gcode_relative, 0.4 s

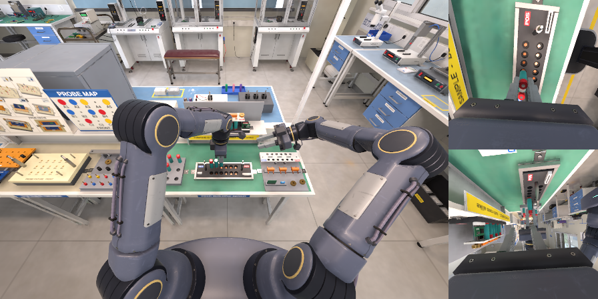R 535 -161 165, 1 91 -42, -100 0 0, 32. L 505 13 90, 0 0 -100, -100 0 0, 17. Base. Head 0 50. Camera 51 -2 696, 64 0 -77, 0 -100 0

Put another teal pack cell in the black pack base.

T2 G91 G1 X-0.2 Y-0.5 Z-14.6 A0.0 B0.0 C0.0 S0.0
